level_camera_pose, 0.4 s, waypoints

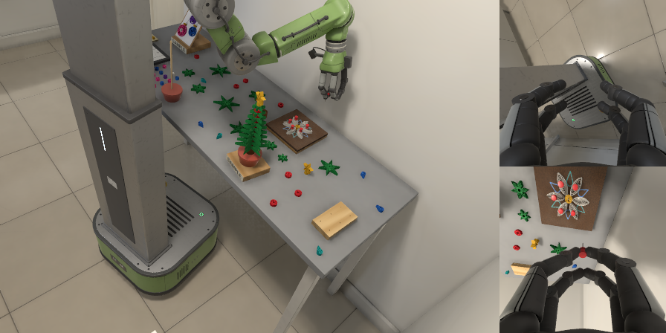R 359 663 966, 20 96 -17, 63 1 78, 4, tips 18 -10 146, 18 11 145, -18 7 144, -18 -5 144. L -456 1030 1071, 0 91 -42, -25 41 88, 50, tips 18 33 147, 18 -33 147, -18 -33 147, -18 33 147. Base. Camera 1630, 10 73 68, 99 -13 0
R590666492520596483563501578004t500500500i500500500m500500500r500500500 L386758518500591458475541588050t500500500i500500500m500500500r500500500 B500500500

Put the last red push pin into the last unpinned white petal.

R580686497522594474576500565000t500508496i500489495m500493496r500507497
